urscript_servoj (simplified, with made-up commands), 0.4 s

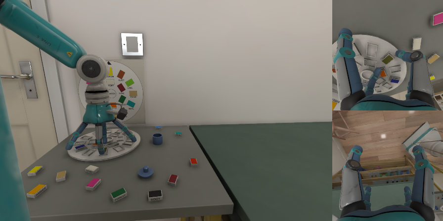R joints 49 98 -26 111 -72 103 122, 360 -454 255, 0 0 -100, 0 100 0, 126, tips 0 -73 123, 72 0 123, 0 72 123, -72 0 123. L joints 33 112 -63 127 -90 52 -88, 269 497 34, 0 0 -100, -44 -90 0, 49, tips 0 32 123, 88 0 115, 0 -31 123, -88 0 115. Torso joints 403. Base. Head 49 15. Camera 138 70 244, 64 73 -25, 75 -66 0
right: servoj([0.8573, 1.7174, -0.4609, 1.9407, -1.2645, 1.7990, 2.1336])
right: rq_move(0)
right: set_thumb([0.000, -0.073, 0.123])
right: set_index([0.072, 0.000, 0.123])
right: set_middle([0.000, 0.072, 0.123])
right: set_ring([-0.072, 0.000, 0.123])
left: servoj([0.5738, 1.9622, -1.1010, 2.2080, -1.5646, 0.9130, -1.5350])
left: rq_move(155)
left: set_thumb([0.000, 0.032, 0.123])
left: set_index([0.088, 0.000, 0.115])
left: set_middle([0.000, -0.031, 0.123])
left: set_ring([-0.088, 0.000, 0.115])
set_torso([0.403])
set_base([0.000, 0.000, 0.0000])
set_head([0.8505, 0.2559])

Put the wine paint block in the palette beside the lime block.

right: servoj([0.8581, 1.7158, -0.4614, 1.9397, -1.2655, 1.7999, 2.1337])
left: servoj([0.6294, 1.8875, -1.0207, 2.2805, -1.6005, 1.0464, -1.4895])
left: rq_move(152)
left: set_index([0.096, 0.000, 0.108])
left: set_middle([0.000, -0.032, 0.123])
left: set_ring([-0.096, 0.000, 0.109])
set_base([0.000, 0.000, 0.0003])
